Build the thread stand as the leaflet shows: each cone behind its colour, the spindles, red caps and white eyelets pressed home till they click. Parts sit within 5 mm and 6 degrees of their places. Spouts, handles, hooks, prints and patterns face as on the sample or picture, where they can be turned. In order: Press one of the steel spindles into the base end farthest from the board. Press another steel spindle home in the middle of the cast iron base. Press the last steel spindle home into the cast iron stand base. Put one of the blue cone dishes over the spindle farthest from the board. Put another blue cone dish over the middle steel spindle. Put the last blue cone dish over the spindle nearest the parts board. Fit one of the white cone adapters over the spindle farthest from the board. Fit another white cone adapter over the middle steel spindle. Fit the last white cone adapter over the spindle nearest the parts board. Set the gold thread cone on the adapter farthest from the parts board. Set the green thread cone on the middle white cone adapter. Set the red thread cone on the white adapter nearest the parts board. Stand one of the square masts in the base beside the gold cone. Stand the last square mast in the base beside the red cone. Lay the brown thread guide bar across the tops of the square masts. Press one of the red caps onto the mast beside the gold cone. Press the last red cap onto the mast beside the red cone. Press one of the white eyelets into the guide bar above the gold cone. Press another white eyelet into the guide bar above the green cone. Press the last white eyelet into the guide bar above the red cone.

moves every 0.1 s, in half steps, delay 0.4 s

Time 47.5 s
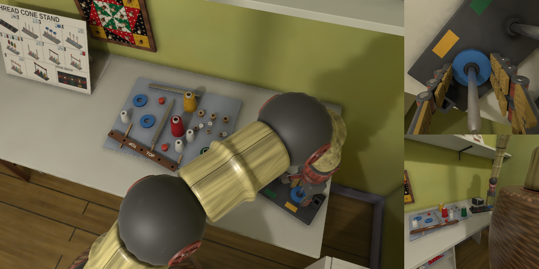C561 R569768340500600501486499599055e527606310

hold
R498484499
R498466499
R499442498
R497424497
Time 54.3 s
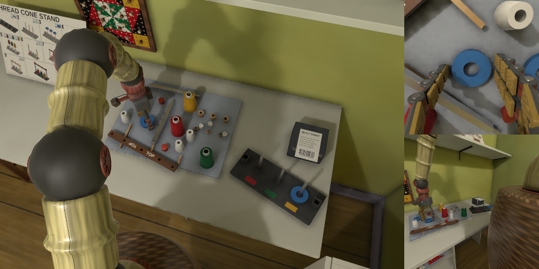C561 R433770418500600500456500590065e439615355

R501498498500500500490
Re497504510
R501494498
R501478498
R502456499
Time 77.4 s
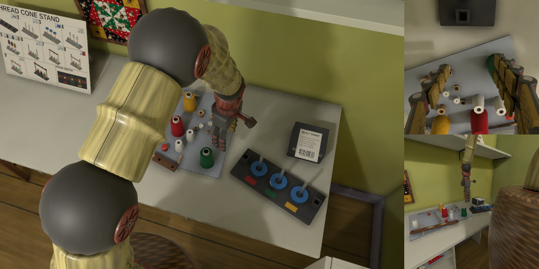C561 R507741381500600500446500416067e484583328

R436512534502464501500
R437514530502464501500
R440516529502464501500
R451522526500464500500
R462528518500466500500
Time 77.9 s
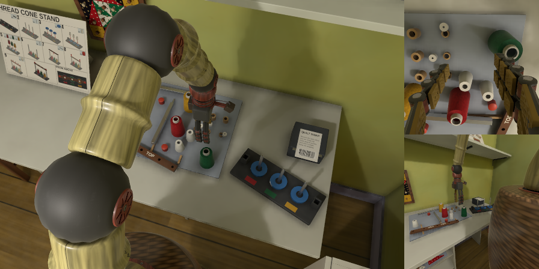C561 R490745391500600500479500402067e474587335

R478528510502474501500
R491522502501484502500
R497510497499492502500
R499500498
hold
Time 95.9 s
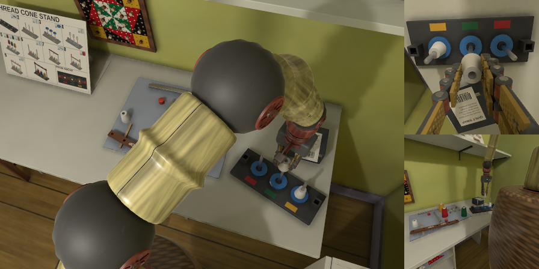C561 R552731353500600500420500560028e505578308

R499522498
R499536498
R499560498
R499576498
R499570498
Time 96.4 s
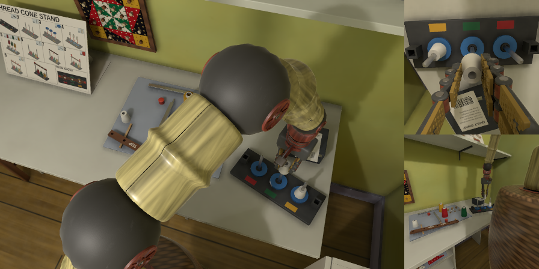C561 R553736352500600500420500560028e507582310

R499554498
R499536498
R497526497
R499518498
R499512498
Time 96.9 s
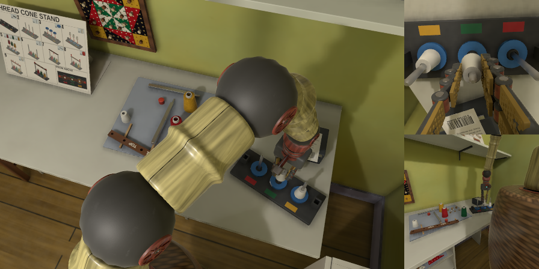C561 R553752352499600500420500560028e513593315

Re517506515
R499498498
hold
hold
R499498498500500500518
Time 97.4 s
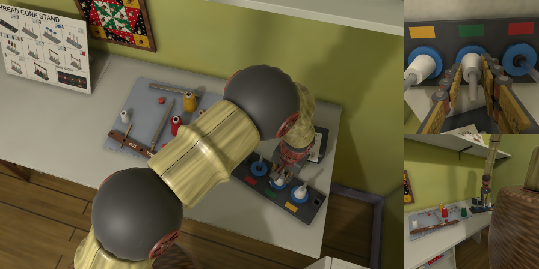C561 R553760352500600500420500560028e515599317

hold
hold
hold
hold
hold
hold
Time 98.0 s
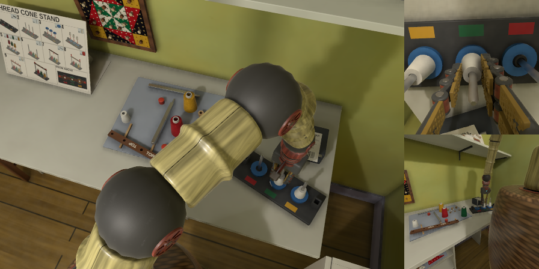C561 R553760352500600500420500560029e516599317

hold
R498486499
R498468499
R499442498
R499422498
R497412497
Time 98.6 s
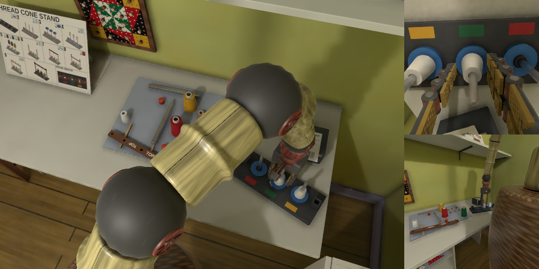C561 R553760352500600500420500560046e516599317

R497408497
R482414505499498502500
R457426521499494502500
R428452534499488502500
R411484541500484500500
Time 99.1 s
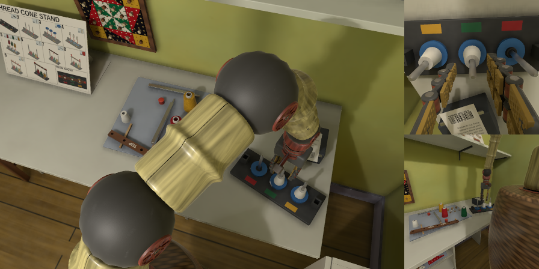C561 R553745352500600500420500560046e511587313

R402506545500484500500
R402512545499484502500
R404508546499484502500
R403508543502484501500
R400510544502484501500
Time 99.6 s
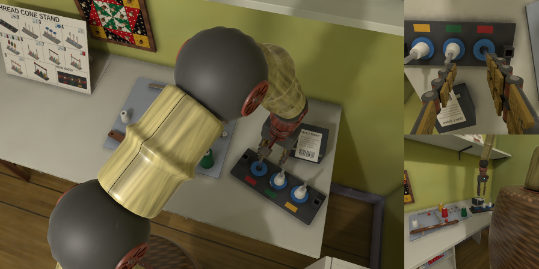C561 R540730359500600501416500554046e499576312

R402510545502484501500
R402510545501484502500
R402510545501484502500
R401510547501482502500
R402510545502482501500
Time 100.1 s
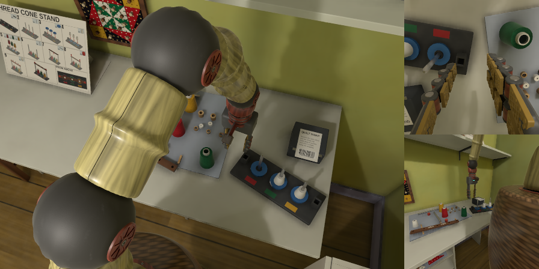C561 R514734371500600500409500541046e485576321

R402510545502484501500
R402510545501484502500
R402510545501484502500
R402510545499484502500
R404508546500484500500
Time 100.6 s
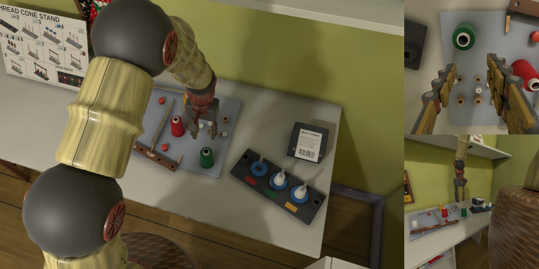C561 R488738384500600500403500526046e471579330

R404510546502484501500
R402510545501484502500
R404508546501482502500
R404510546501482502500
R404510546502484501500
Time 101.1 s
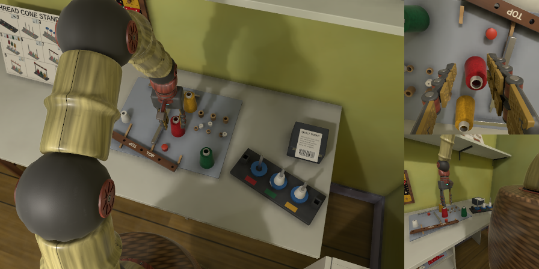C561 R464741395500600499401500512046e456585338

R404510546502484501500
R406508544501484502500
R411512543501484502500
R416520539501484502500
R435528530501484502500
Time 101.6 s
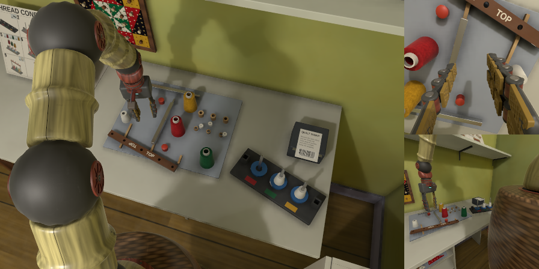C561 R436745410501600500400501495046e441592344

R464534517502488501500
R488526505502494501500
R500510500
hold
hold
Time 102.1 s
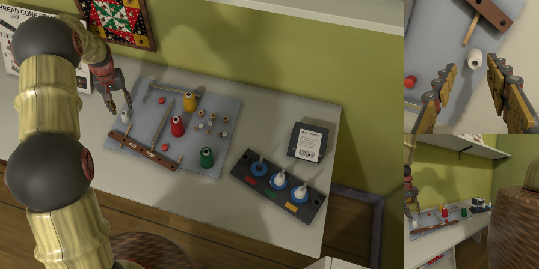C561 R412750421500600500402500480046e428604350

hold
hold
hold
R504496499
hold
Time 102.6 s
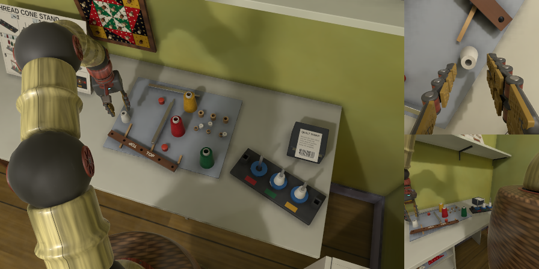C561 R411754422500600500403500478046e426607351

R505496497
hold
hold
R505512497
R509528498498500501500
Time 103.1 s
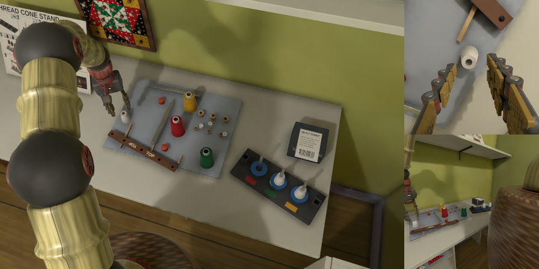C561 R411754422500600500403500478046e427607351

R509540496
R504540499
R503532497
R501520496
R501506496
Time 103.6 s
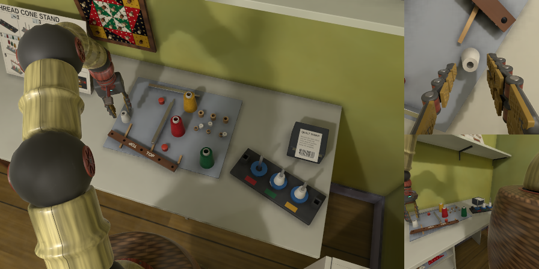C561 R412758422500600499403500478046e427610353

hold
R502496499
hold
R502498499500500500460
R502496499502498501460
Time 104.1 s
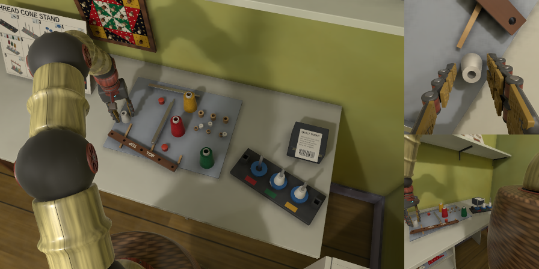C561 R412766422500600499402500478046e427616355

R501496498502498501460
R501496496500500500500
R503496497
R502496499500500500460
R502496499500500500463
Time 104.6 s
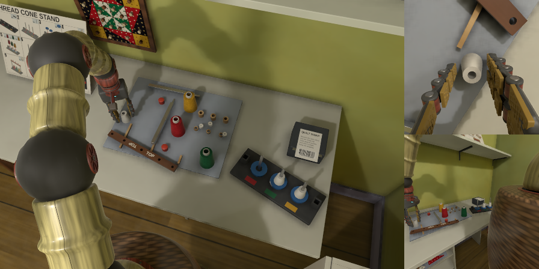C561 R412766422500600499403500477046e427616354

hold
hold
hold
R502494499
R503478497
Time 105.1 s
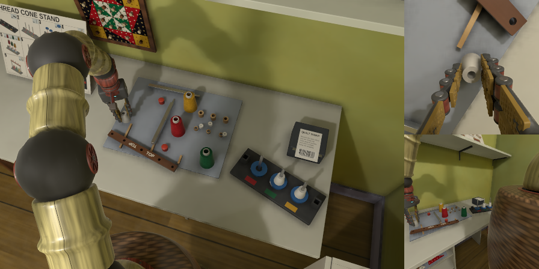C561 R412766422500600499403500477028e427616354

R509458492500502500500
R532448476500506500500
R558450458499512502500
R580458444499516502500
R590466438500518500500
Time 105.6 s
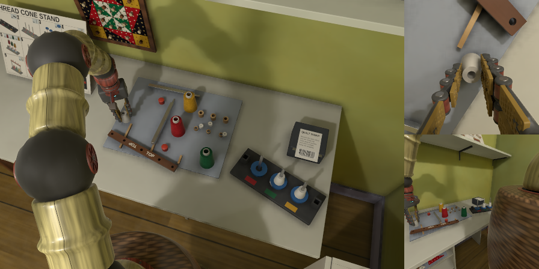C561 R412764422500600499403500477028e427615354

R591474434498520499500
R589476436499520498500
R588474438499518498500
R589474436498518499500
R593472437498518499500
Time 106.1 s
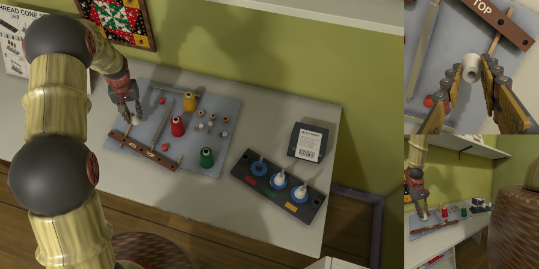C561 R427753411499600500401499488028e436599347

R594472439499520498500
R597472444499520498500
R598472449498518499500
R599472451498518499500
R600472456499520498500
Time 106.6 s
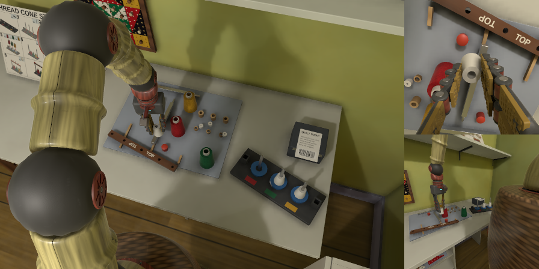C561 R451747394499600500400499506028e451587339

R601472458499520498500
R602470462501520498500
R604470465501518498500
R604468469499518498500
R605468474499518498500
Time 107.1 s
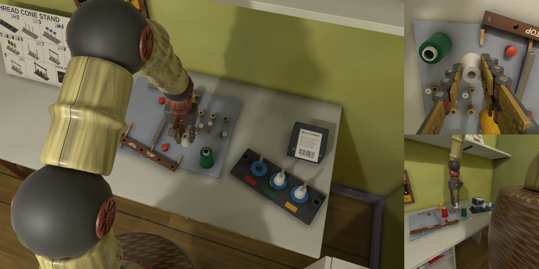C561 R477740380499600500403499524028e466579330

R605470476499520498500
R607470476499520498500
R607472476501518498500
R602478477501518498500
R593486479499520498500
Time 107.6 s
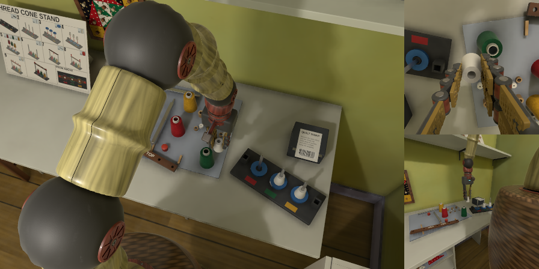C561 R502733372499600500408499539028e481574321

R565506485499516498500
R533522493501512498500
R509520496
hold
hold
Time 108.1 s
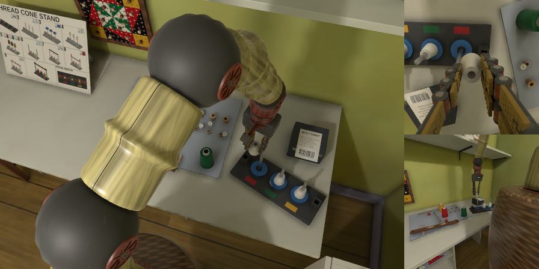C561 R532727365499600500417499556028e494574314

hold
R499496498
hold
hold
R496496499
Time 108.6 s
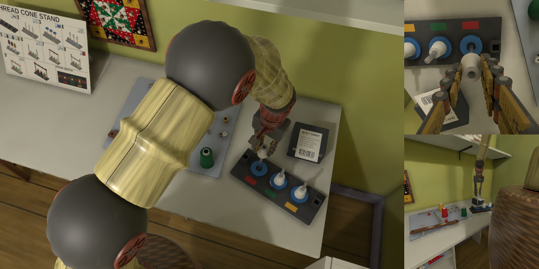C561 R537731365500600500420500560028e497577315

hold
hold
R497496497
hold
R499504496
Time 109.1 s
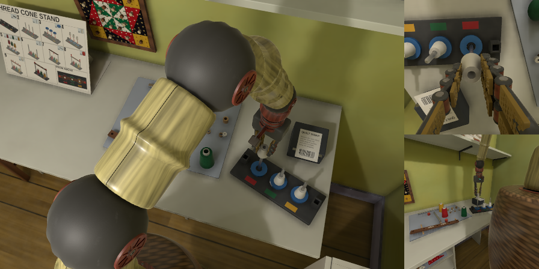C561 R537731365500600500420500560028e497577315

R499514496
R499520496
R501516498
R499520498
R499530498
R499550498
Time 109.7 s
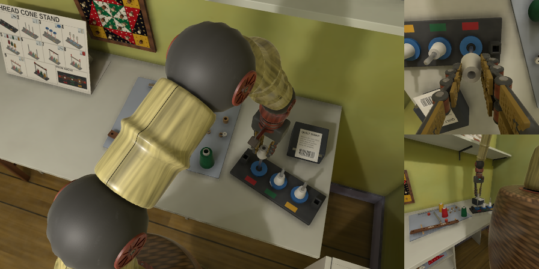C561 R536733364500600500420500560028e498578316

R499570498
R497576497
R499560498
R499542498
R497532497
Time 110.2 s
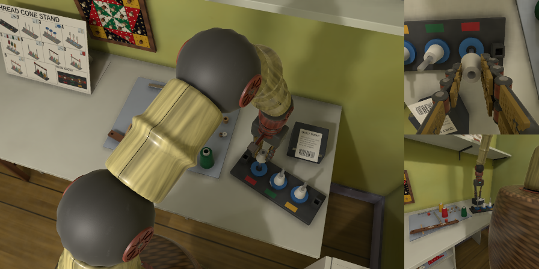C561 R537741364500600500420500560028e500584319

R497522497
R499514498
R501506498
hold
hold
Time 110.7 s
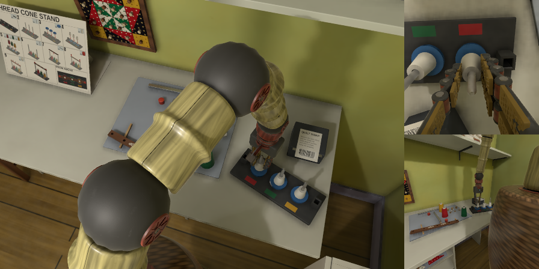C561 R537757364500600500420500560028e505596324

R499498498500500500533
hold
hold
hold
hold
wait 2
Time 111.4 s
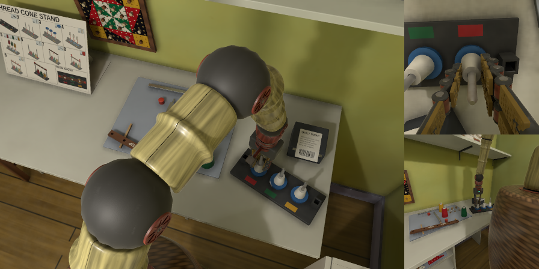C561 R537760364500600500420500560028e505598325

hold
hold
hold
R499486498
R499466498
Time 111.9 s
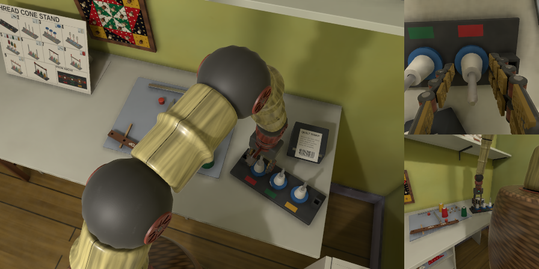C561 R537760364500600500420500560057e505598325

R498442499
R497422497
R495412496
R496408501
R479424521500496500500
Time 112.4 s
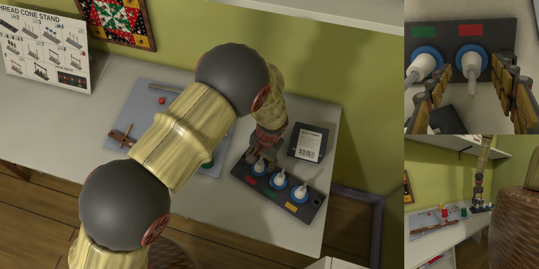C561 R537756364500600500420500560061e505596324

R455452550498490501500
R434480571498486501500
R427496581500484500500
R425502581500484500500
R426502579502484501500
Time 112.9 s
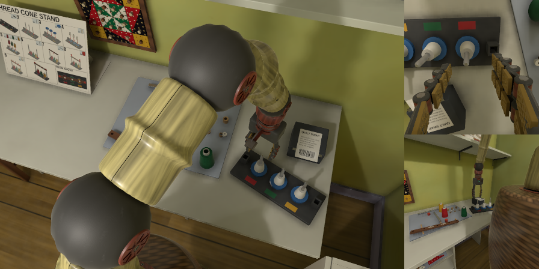C561 R534735367500600501419500559061e498581318

R427502575502484501500
R429502575502484501500
R428502579502484501500
R426502579501484502500
R426502579501484502500
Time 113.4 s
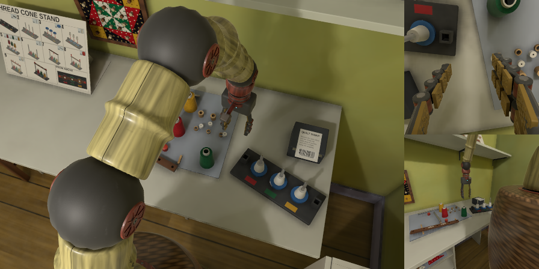C561 R515735389500600500411501546061e486583329

R428502577502484501500
R426502577502484501500
R426500579502486501500
R429506573502486501500
R435514569502484501500
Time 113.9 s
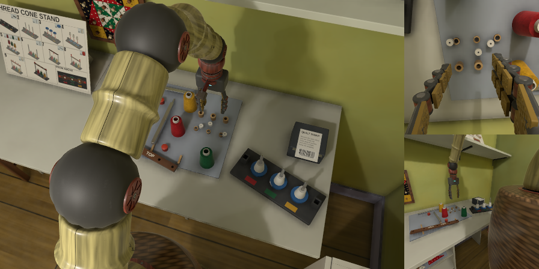C561 R496737411500600499405500533061e476590340

R450524552502484501500
R470530531502488501500
R489526509502494501500
R498510499
hold
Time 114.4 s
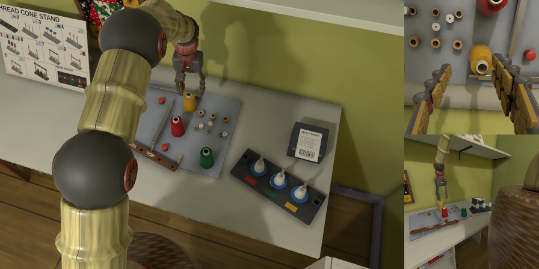C561 R479740429500600499402501520061e465601351

R501494496502500501500
hold
hold
R499514502
R499530502499500502500
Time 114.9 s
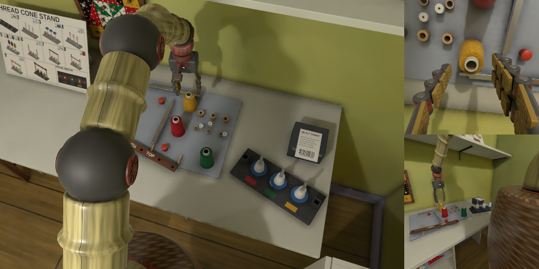C561 R475745434500600500401500515061e463607354

R499540498
R501540498
R499532498
R499520496
R499506498
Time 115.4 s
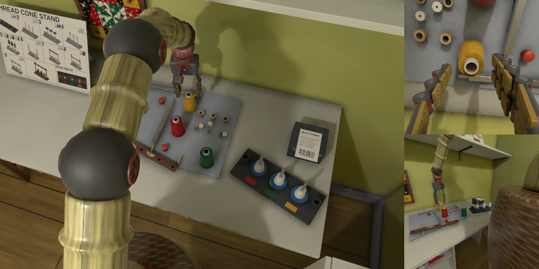C561 R475750434499600499401499515061e464610355

hold
hold
R499496498
R499496498500500500460
R499496498500500500460
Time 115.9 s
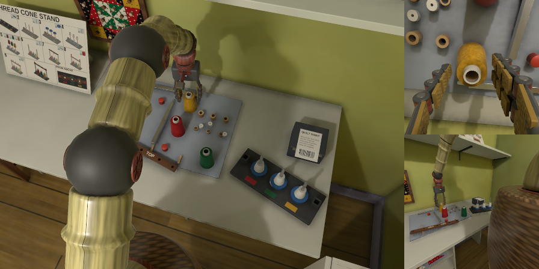C561 R476756435499600500401499515061e464616357

R499496498500500500460
hold
R499496498500500500460
R499496498500500500460
R499496498500500500490
R499496498500500500490
R499496498500500500490
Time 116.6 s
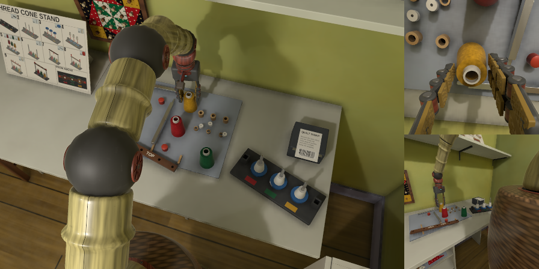C561 R475756435499600499401499515050e464616357

hold
R499494498
R499476496
R500454494
R504432478501502498500
R510424457500504500500
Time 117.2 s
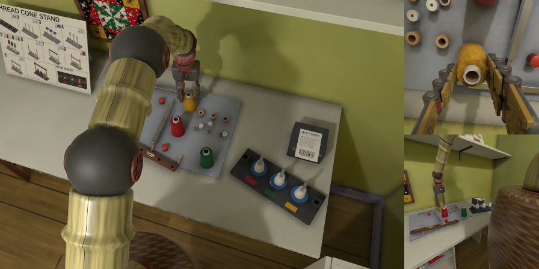C561 R475756435499600499401499515044e464616357

R520434429500506500500
R533456407498508499500
R545470400498510499500
R553468407498512499500
R561466411498512499500
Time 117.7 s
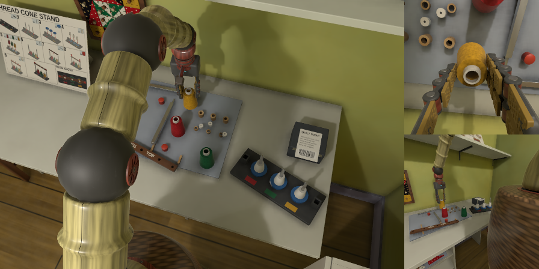C561 R477745430499600500401499516044e464604352

R566466415498510499500
R571464418498510499500
R574464421498510499500
R579462427498510499500
R580462429498510499500
